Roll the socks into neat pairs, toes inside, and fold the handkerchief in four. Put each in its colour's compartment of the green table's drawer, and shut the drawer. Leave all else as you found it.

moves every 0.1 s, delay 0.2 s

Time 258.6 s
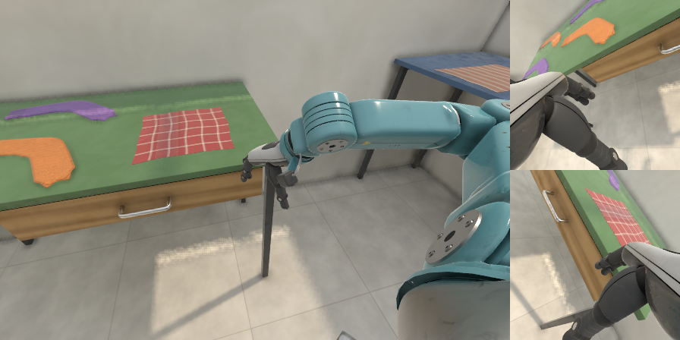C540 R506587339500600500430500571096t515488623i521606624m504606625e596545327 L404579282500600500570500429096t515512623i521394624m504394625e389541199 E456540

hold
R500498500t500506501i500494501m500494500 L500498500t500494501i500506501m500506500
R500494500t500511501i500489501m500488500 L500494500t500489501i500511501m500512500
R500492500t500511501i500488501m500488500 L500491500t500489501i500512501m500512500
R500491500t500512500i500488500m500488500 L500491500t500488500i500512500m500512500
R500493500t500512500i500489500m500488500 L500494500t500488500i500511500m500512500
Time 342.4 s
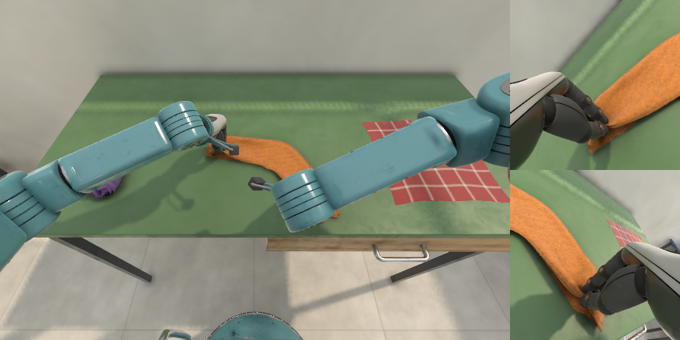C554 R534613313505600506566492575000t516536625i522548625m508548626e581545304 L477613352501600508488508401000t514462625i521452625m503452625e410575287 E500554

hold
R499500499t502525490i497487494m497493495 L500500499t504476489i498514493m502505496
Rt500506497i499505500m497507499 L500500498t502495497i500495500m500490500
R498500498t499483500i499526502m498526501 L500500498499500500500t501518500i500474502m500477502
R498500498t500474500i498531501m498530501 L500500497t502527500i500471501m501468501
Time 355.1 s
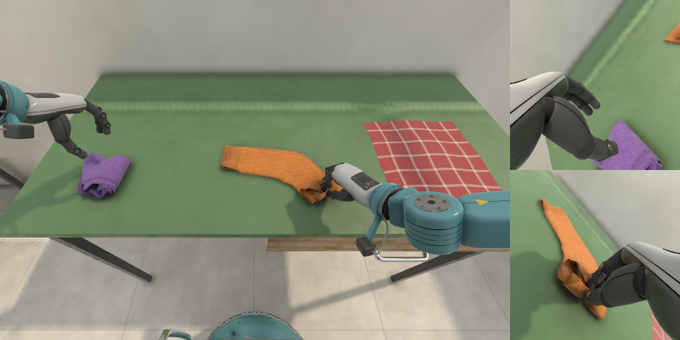C554 R545614319488596527459471586001t515542625i522556626m504561625e626544271 L415587334500600500475500403055t515488625i521418625m504418625e369545249 E500554

R481482522482486489500e471463537
R477486526482486488500e461462542
R475491527483486487500e453469542 L500500500
R474499527484486486500e448483540
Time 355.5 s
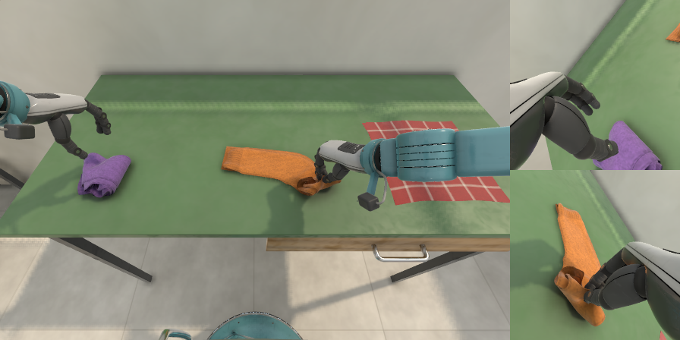C554 R540606326499600503441497581000t513543624i519555626m505556624e620531280 L415587334500600500475500403055t515488625i521418625m504418625e369545249 E500554

R474505525484486486500e446495536
R477511522485486485500
R479515519487487485500
R483516515489488487500
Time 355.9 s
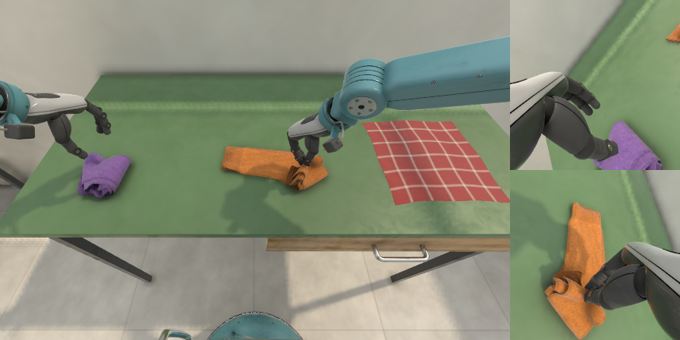C554 R530606336521596482429528565000t513544624i518556626m505556624e598523296 L415587334500600500475500403055t515488625i521418625m504418625e369545249 E500554

R488515510492490489500
R495509505496495494500
R499503502499498498500
hold
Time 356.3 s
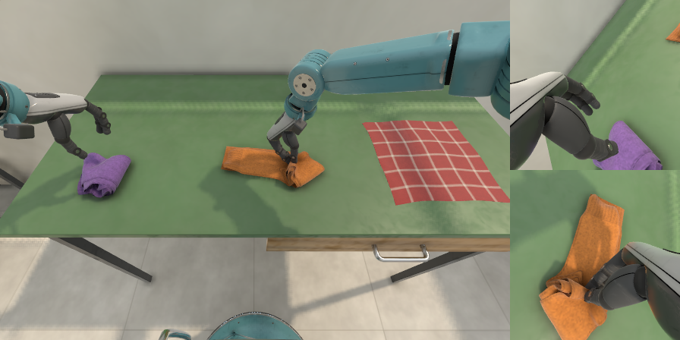C554 R524611341541587473427549547000t513544624i518556626m505556624e578529305 L415587334500600500475500403055t515488625i521418625m504418625e369545249 E500554

hold
hold
R500499501t505525488m500496498
R500498500t504513494i502489495m500502500
R500498500t503491500i503507499m500512501
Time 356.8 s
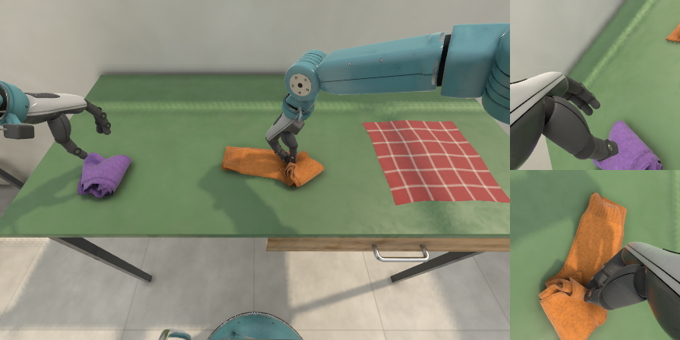C554 R524612341542587473427550547000t513544624i518556626m505556624e576530306 L415587334500600500475500403055t515488625i521418625m504418625e369545249 E500554

R500499500t502475501i502518500m500517502
Rt501471501i500521499m500518501
R500499500t500478500m500511500
Rt500491499i500507499m500505500
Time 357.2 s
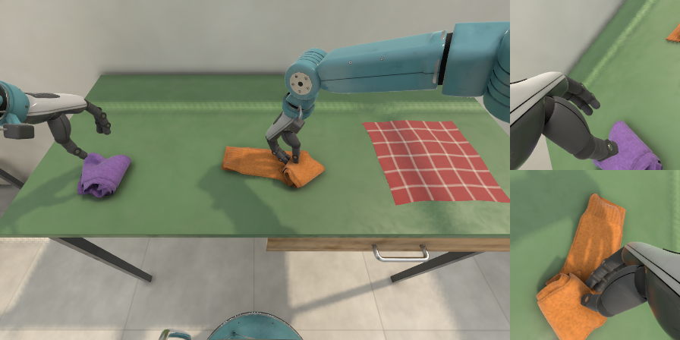C554 R524611341542587473427550547022t515531625i521566626m504570625e576529305 L415587334500600500475500403055t515488625i521418625m504418625e369545249 E500554

R500498500t500498500
R499494501
R498490501
R499486499502502502500
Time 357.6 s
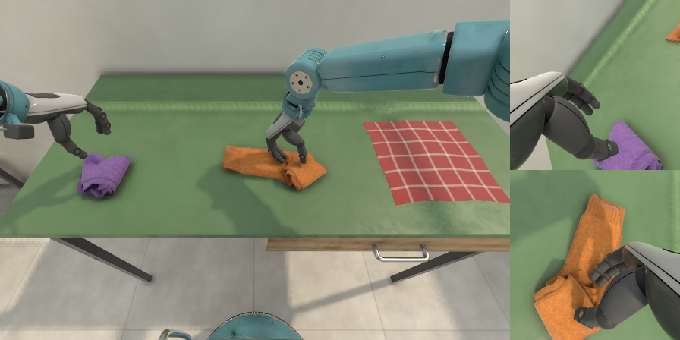C554 R524610341542587473427550547046t515516624i521577625m504577625e576529305 L415587334500600500475500403055t515488625i521418625m504418625e369545249 E500554

R502485497505503505500
R508487493509505510500e532484489
R513492488512507514500
R517496484515509517500
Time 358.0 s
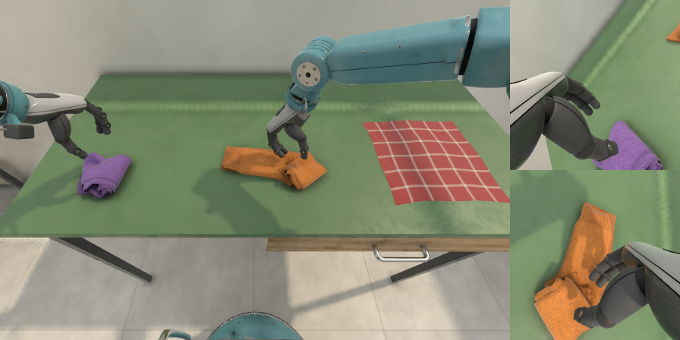C554 R524605341537590477426544551046t515516625i521577625m504577625e579526304 L415587334500600500475500403055t515488625i521418625m504418625e369545249 E500554

R518499481517510520500
R517500479518510521500
R516501478517510520500
R514501482514509518500
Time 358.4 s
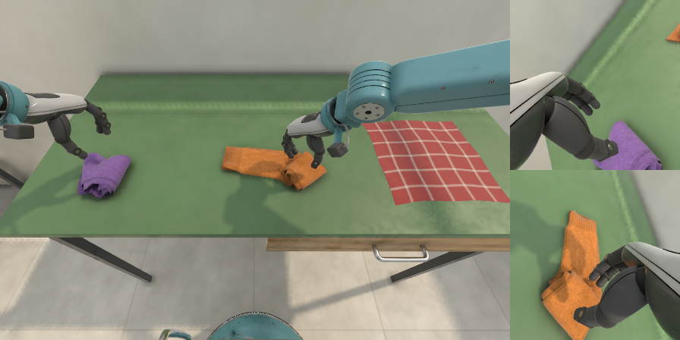C554 R530603335510599496427510568046t515516625i521577625m504577625e600522295 L415587334501600500475500403055t515488625i521418625m504418625e369545249 E500554

R511501487512507514500
R507500494507504508500
hold
R500500501501500500500
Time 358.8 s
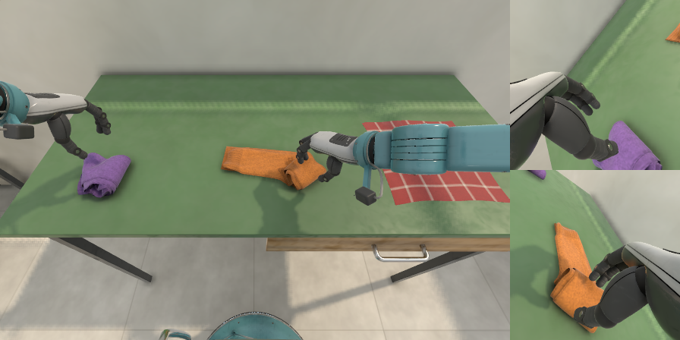C554 R534604328487598515437480575046t515516625i521577625m504577625e620535280 L415587334500600500475500403055t515488625i521418625m504418625e368545249 E500554

hold
hold
R501507501500501500500t500504500i500498501m500497500
R503515503500502500500t500506500i500496501m500495500
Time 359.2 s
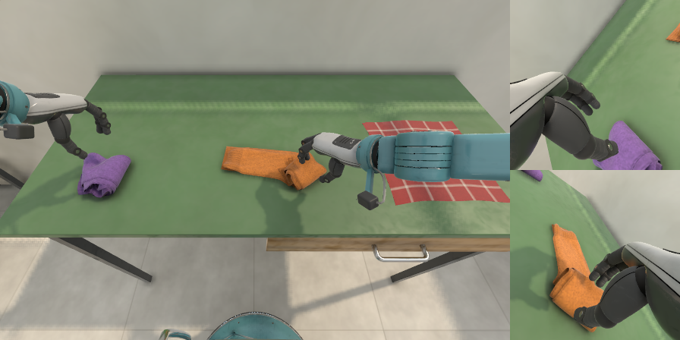C554 R535604329486598517437478575046t515516625i521577625m504577625e621537278 L415587334500600500475500403055t515488625i521418625m504418625e369545249 E500554

R504521504500503500500t500506500i500495500m500495500
R504522505500504500500t500505500i500494500m500495500
R503521504500504500500t500505500i500494500m500495500
R503518504500503500500t500504500i500495500m500495500
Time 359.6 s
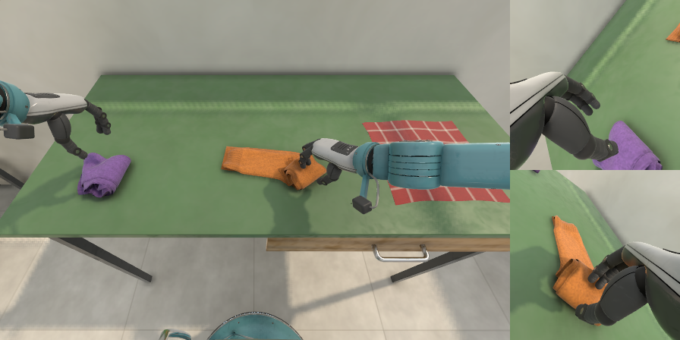C554 R536610330487598517440478577036t515522625i521573626m504572625e621541278 L415587334500600500475500403055t515488625i521418625m504418625e369545249 E500554

R502511502t500505500i500494500m500495500
Rt500505500i500494500m500495500
Rt500505500i500494500m500495500
Rt500505500i500493500m500495500
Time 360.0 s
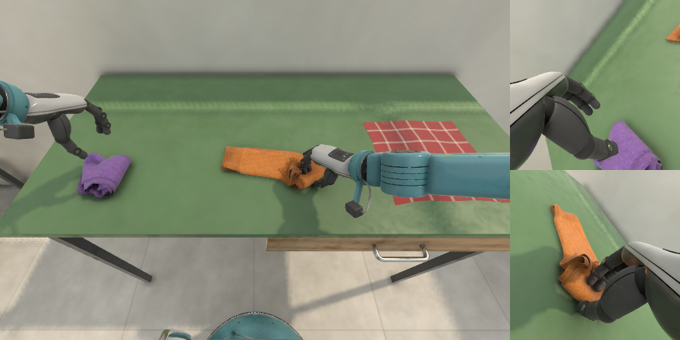C554 R537615331487598517442478579025t515527625i521567626m504567625e620546279 L415587334500600500475500403055t515488625i521418625m504418625e369545250 E500554

Rt500505500i500493500m500495500
Rt500505500i500492499m500495500
Rt500505500i500491499m500495500
Rt500506500i500491499m500494500
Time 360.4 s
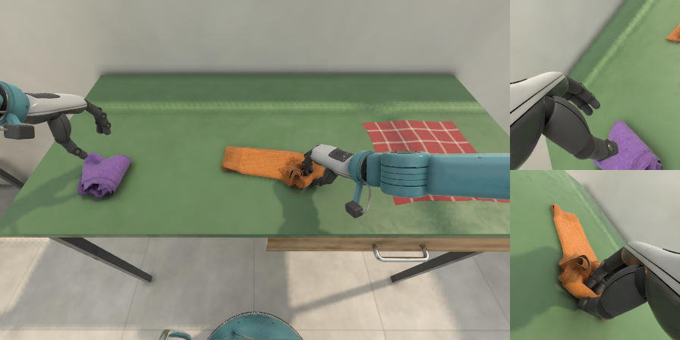C554 R537615331487598518442478579014t515532625i521561627m504561626e620546278 L415587334500600500475500403055t515488625i521418625m504418625e369545249 E500554

Rt500506499i500497499m500494499
Rt500506500m500494500
Rt500506500m500494500
Rt500506499m500494499
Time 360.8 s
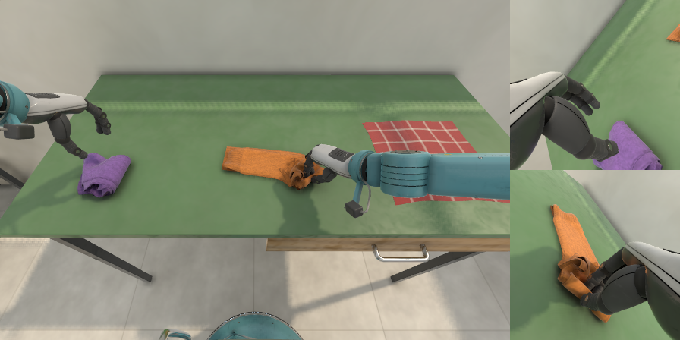C554 R537615331487597518442478578005t515537625i521557626m504556626e620546278 L415587334500600500475500403055t515488625i521418625m504418625e369545249 E500554

Rt500508499m500498499
R502504498t500508499
R508503495t500508497i499495498m500495497
R515503490t502517493i499488496m500490496
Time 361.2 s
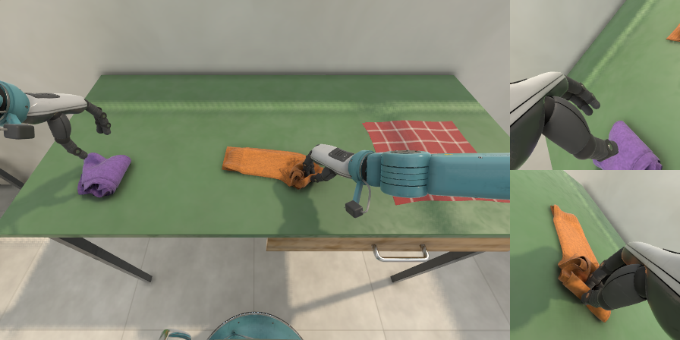C554 R537615331487597518442478578001t515540626i521558626m504555627e620546278 L415587334500600500475500403055t515488625i521418625m504418625e369545249 E500554

R522502486t503527488i498480492m500485494
R526501483t503529487i499479492
R528501482e517491473
R528500483499500499500
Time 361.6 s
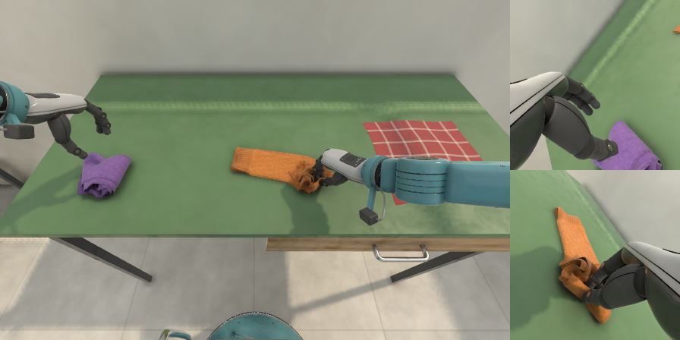C554 R543615327487598518442478578000t514542625i519556626m503552626e624545273 L415587334500600500475500403055t515488625i521418625m504418625e369545249 E500554

R525497485498499498500
R519494487497497498500
R507487494494493496500
R495482501492489493500e494481514
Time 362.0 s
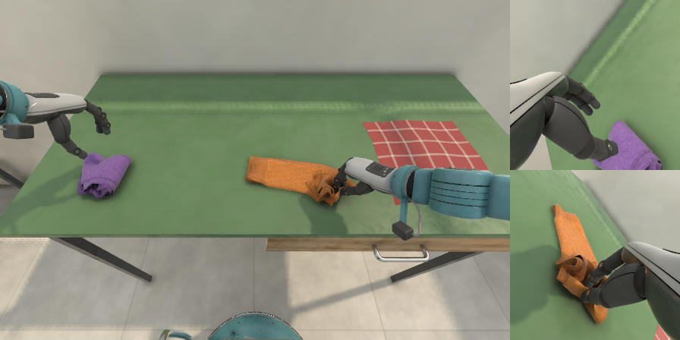C554 R554614321488598516441480578000t517542625i524555626m502550625e631541262 L415587333500600500475500403055t515488625i521418625m504418625e369545249 E500554

R483479508491485491500e486481529
R475480511490483489500e478476541
R470483513490483488500e469474548
R467487514490484488500e462477548
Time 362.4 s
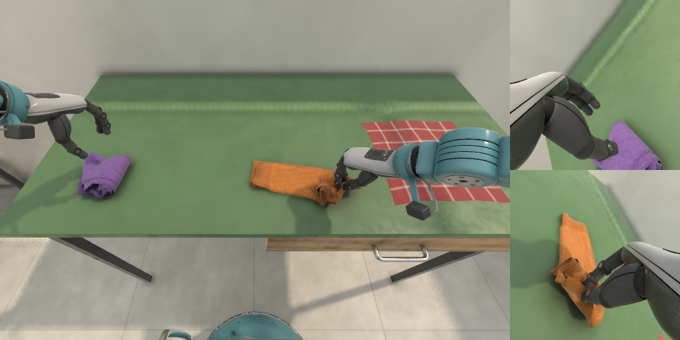C554 R551607321497600504427495568000t517542625i524555626m502549625e629535266 L415587334500600500475500403055t515488625i521418625m504418625e369545249 E500554

R466492514491484488500e456482546
R465497514492484488500e451486543
R465504514493484487500
R465508514494483487500
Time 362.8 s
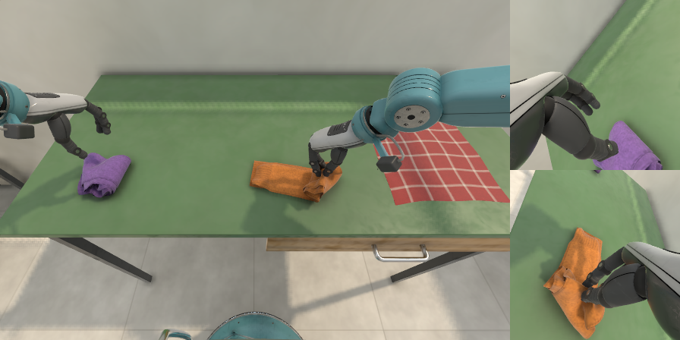C554 R538602327516598492414518548000t517542625i524555626m502549625e613525286 L415587334500600500475500403055t515488625i521418625m504418625e369545249 E500554

R468514512495483486500
R472517510496483486500
R478518507497485487500
R484515505498488490500
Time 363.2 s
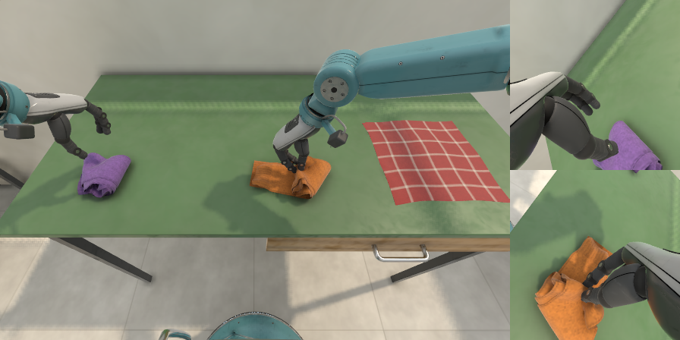C554 R525606332537592490411539524000t517542625i524555626m502549625e590525301 L415587334500600500475500403055t515488625i521418625m504418625e369545249 E500554

R492509503499493494500
hold
R500501500501500500500
hold
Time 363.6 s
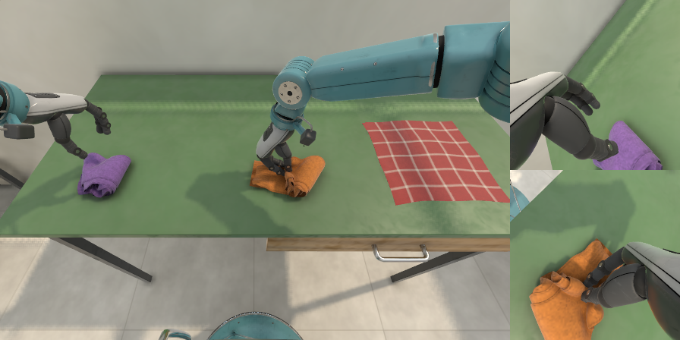C554 R520611334550586494414550509000t517542625i524555626m502549625e575529306 L415587334500600500475500403055t515488625i521418625m504418625e369545249 E500554

hold
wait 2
R500499500t501525489i495485493m502494496
R500497500t500507496i497497497m501505499
Rt499484500i498514500m501520501
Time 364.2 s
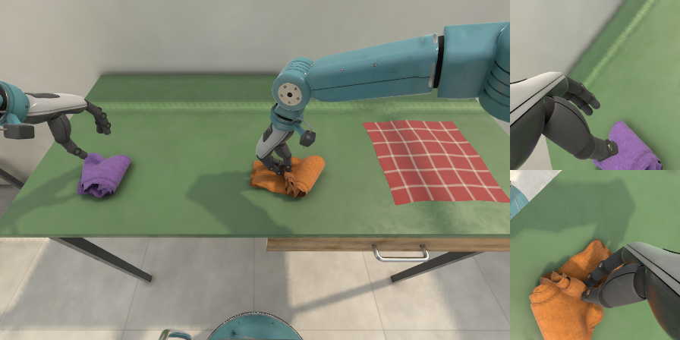C554 R520611334550587494414550510000t517542625i524555626m502549625e575529306 L415587334500600500475500403055t515488625i521418625m504418625e369545249 E500554

Rt500476500i500519500m501525501
Rt499471500i499521500m502522500
R500499500t499483499i500512499
Rt500493500i500504500m500504500
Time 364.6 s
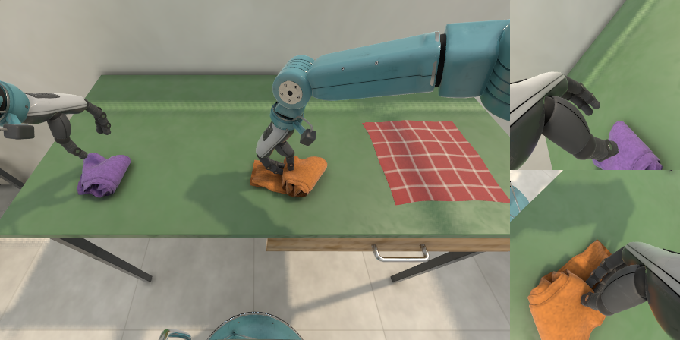C554 R520610334550587495414550510019t516532625i521566626m503565626e575529306 L415587334500600500475500403055t515488625i521418625m504418625e369545249 E500554

R500498500t500499500m500501500
R499494500t500501500i500499500e498494500
R498489500e499491499
R500485500501501503500e508490497
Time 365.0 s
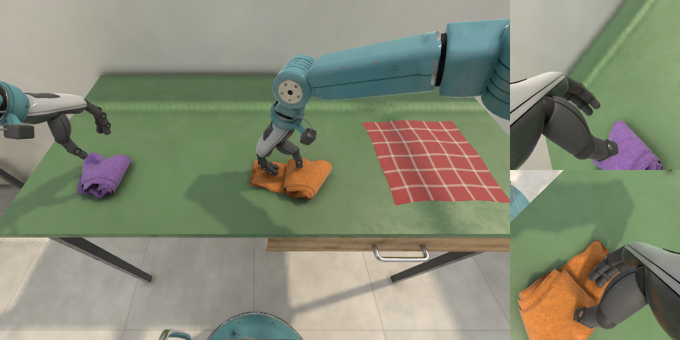C554 R520610334550587494414550510047t515516625i521578626m504577625e575528306 L415587334500600500475500403055t515488625i521418625m504418625e369545249 E500554

R504484498502503508500
R512488495504506514500
R519494493505508520500
R524498491506509524500
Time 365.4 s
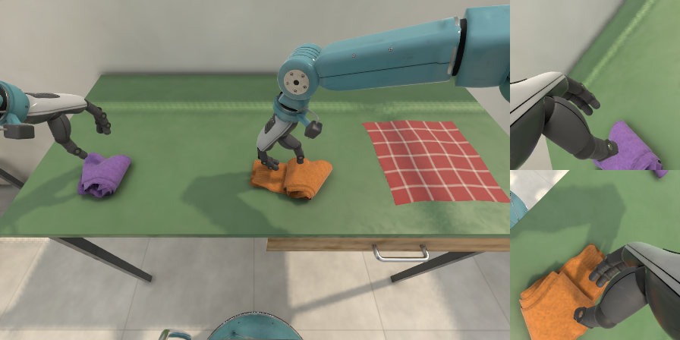C554 R520604334545589495412545512045t515516624i521577625m504577625e579525304 L415587334500600500475500403055t515488625i521418625m504418625e369545249 E500554

R526500490507510526500
R526500489507510527500e560518459
R525501489507510526500
R522502491506509523500
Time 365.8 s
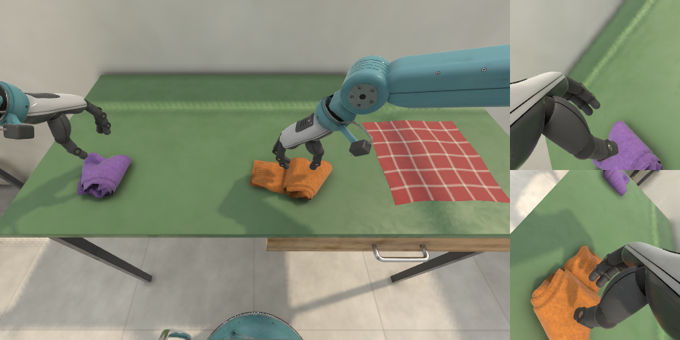C554 R528603330513599500405513527045t515516624i521577625m504577625e604528294 L415587334501600500475500403055t515488625i521418625m504418625e369545249 E500554

R518503493505507518500
R510501497503504510500
hold
hold
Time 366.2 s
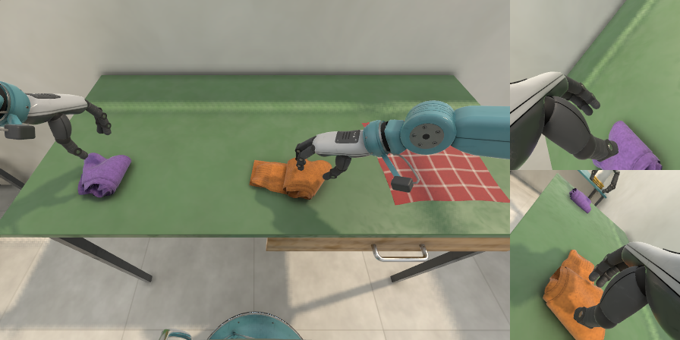C554 R536604327480598509410478538045t515516624i521577625m504577625e622537277 L415587334500600500475500403055t515488625i521418625m504418625e368545249 E500554

hold
R504508502500503500500t500503500i500498500m500498500
R507515504500507500500t500505500i500495500m500495500
R510521506500510500500
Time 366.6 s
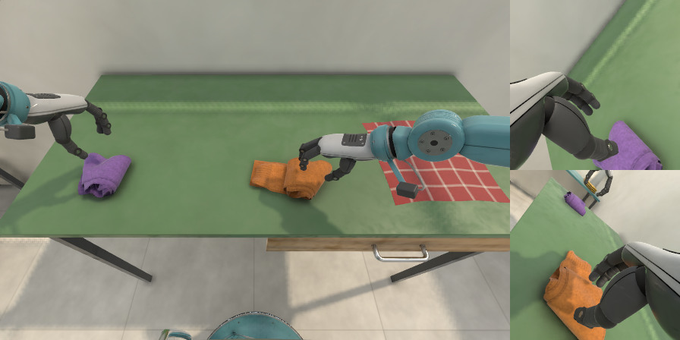C554 R536604327478597510411476539045t515516624i521577625m504577625e623538275 L415587334500600500475500403055t515488625i521418625m504418625e369545249 E500554

R510522506500511500500t500504500i500496500m500496500
R509521506500510500500t500504500i500496500m500496500
R508517505500508500500i500496500m500496500
R505510503500505500500t500504500i500496500m500496500
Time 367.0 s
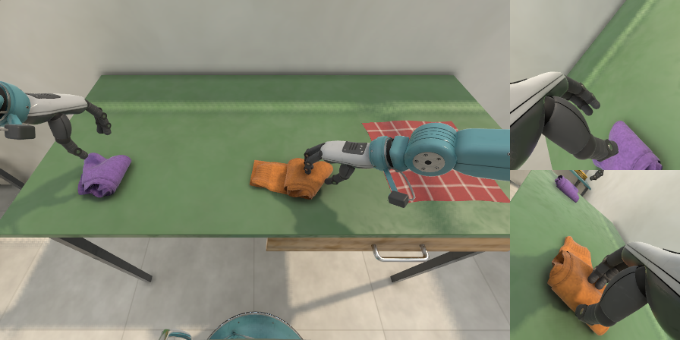C554 R540612329479597513417476550036t515521624i521572625m504572625e624541274 L415587334500600500475500403055t515488625i521418625m504418625e369545249 E500554

Rt500504500i500496500m500495500
R501504501t499504500i500495500
Rt499504500i500495500m500495500
Rt499504500i500495500m500495500
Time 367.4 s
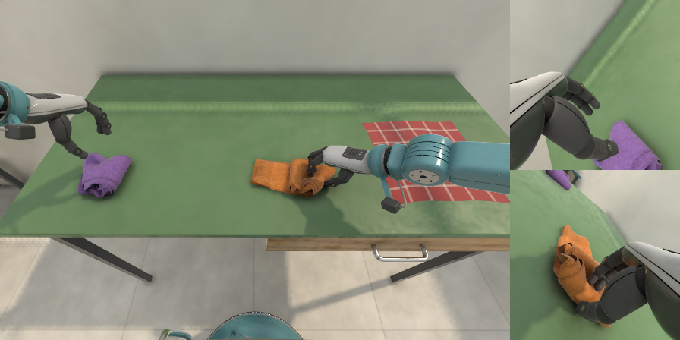C554 R542615331480597515421475557028t516525624i521568625m504568625e624545273 L415587334500600500475500403055t515488625i521418625m504418625e369545250 E500554

Rt500504500i500494500m500495500
Rt500505500i500493500m500494500
Rt500505500i500493500m500494500
Rt500505500i500498499m500493499
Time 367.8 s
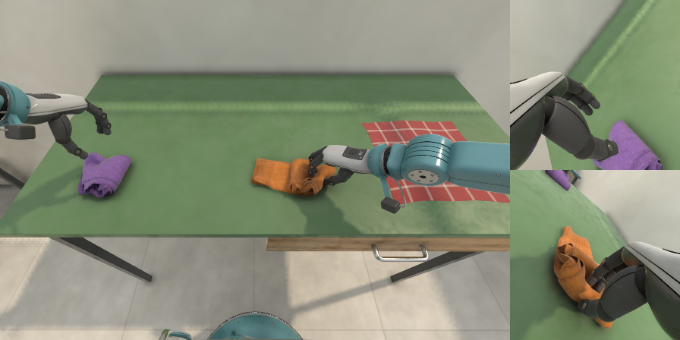C554 R542615331479597515421474556021t515529625i521565626m505565626e624545273 L415587334500600500475500403055t515488625i521418625m504418625e369545250 E500554

Rt500506500m500498499
Rt500507500
Rt500508499
Rt500509499
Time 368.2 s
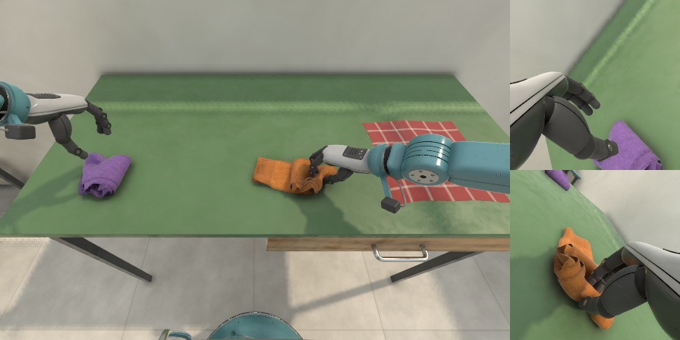C554 R542615331479597515422474556016t515532625i522564626m505563626e624545273 L415587334500600500475500403055t515488625i521418625m504418625e369545249 E500554

R500503500t501506499
R495495501497498496500t502513496i499491498m500494498
R488486502494495492500t503522491i499484495m500490496e488477521
R480478503493492488500t503528487i499480493m500488495e480468530
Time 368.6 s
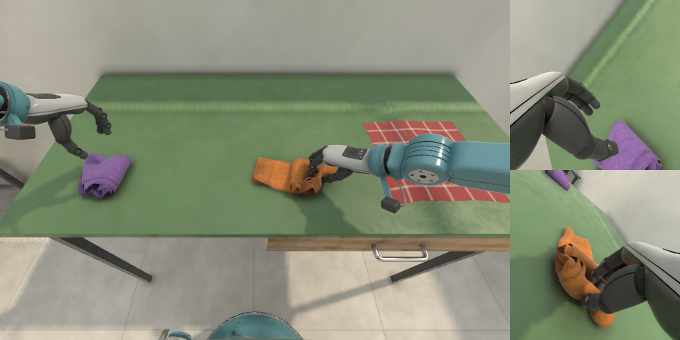C554 R542615331480597515421475557013t515536625i522565626m505564626e624545273 L415587334500600500475500403055t515488625i521418625m504418625e369545250 E500554

R474473505492491487500t503526488e472469534
R469475505492490486500
R465479505492490486500
R462486505493490485500
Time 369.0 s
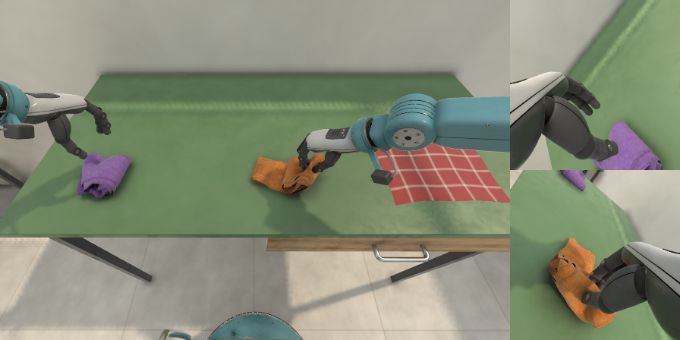C554 R533606332495600503413494549006t515540624i522561625m504561625e617534283 L415587334500600500475500403055t515488625i521418625m504418625e369545249 E500554

R459492506494490485500
R459500506494490485500e441492529
R460506505495490485500e436496525
R462513505495490484500
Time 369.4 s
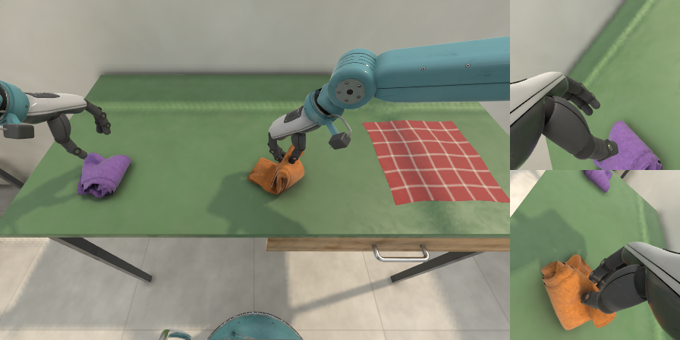C554 R518601334517598494408518535006t516539625i522560625m504560625e597527298 L415587334500600500475500403055t515488625i521418625m504418625e369545249 E500554

R465519504496490484500
R471521503497490485500
R479519502498492487500
R489511501499495493500
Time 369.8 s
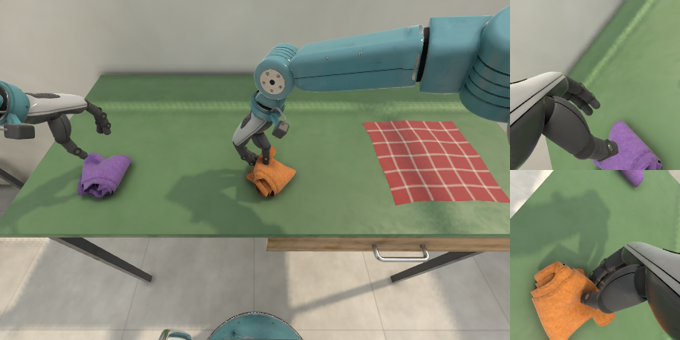C554 R504606335541591491411542519006t516539625i522560625m504560625e570529306 L415587334500600500475500403055t515488625i521418625m504418625e369545249 E500554

R496504501
R500501500500500500500
hold
hold
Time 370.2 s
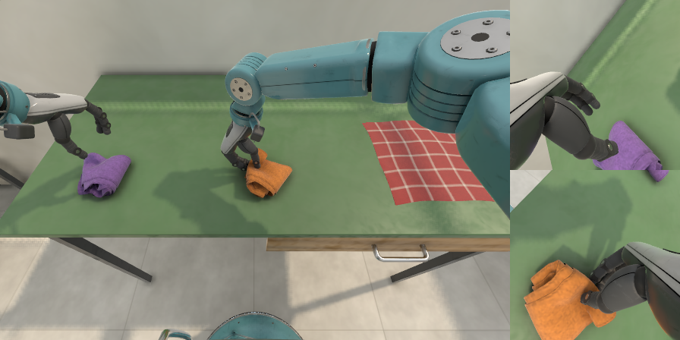C554 R500610336549587492414550513006t516539625i522560625m504559625e556533307 L415587334500600500475500403055t515488625i521418625m504418625e369545249 E500554

hold
R500499501t501523490i498487495m500494498
R500498500t500505496i499499498m500503499
R500498500t499485500i500512500m500514501
Rt499478500i500516500m500517500
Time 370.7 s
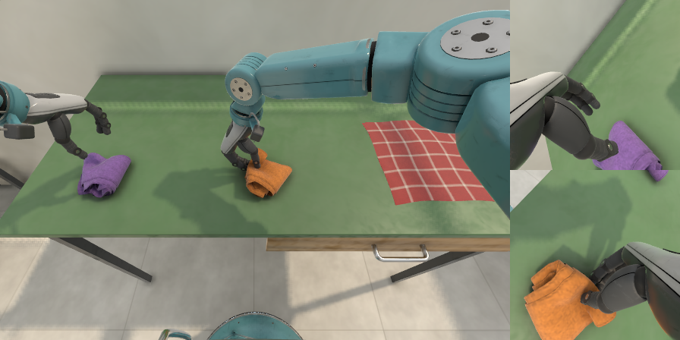C554 R500610336549587492414550513006t516539625i521560625m504560625e556533307 L415587334500600500475500403055t515488625i521418625m504418625e369545249 E500554

R500499500t499476501i500516501m500515501
R500499500t500487500i500508500m500507500
R500499500t500496500i500502500m500502500
R500498500m500499500
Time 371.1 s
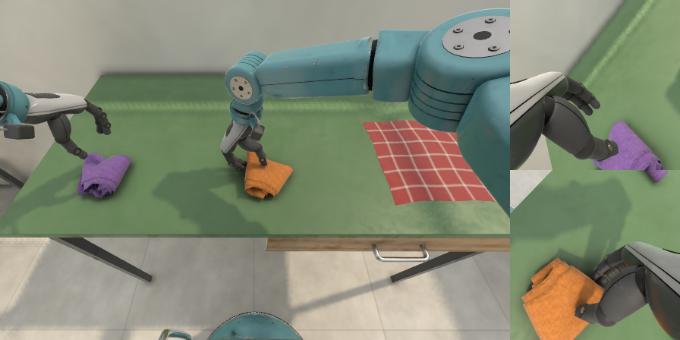C554 R500609336549587492414550513044t515518625i521577625m504577625e556533307 L415587334500600500475500403055t515488625i521418625m504418625e369545249 E500554

R499494500t500501500
R498489500
R501486500501500503500
R505485499501500508500
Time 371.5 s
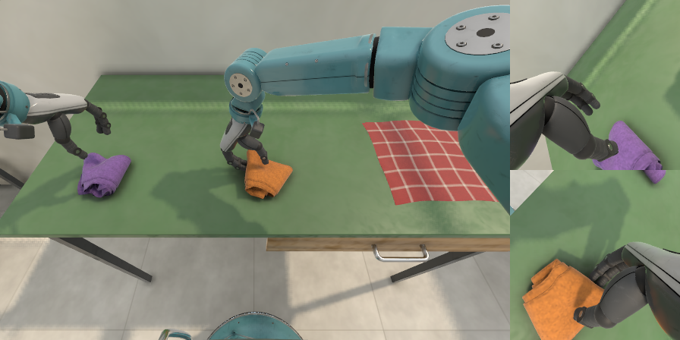C554 R500608336549587492414550513046t515516624i521577625m504577625e556532307 L415587334500600500475500403055t515488625i521418625m504418625e369545249 E500554

R513488498502500515500e542491498
R521494497503500521500
R527497496504500526500
R530500495504500528500
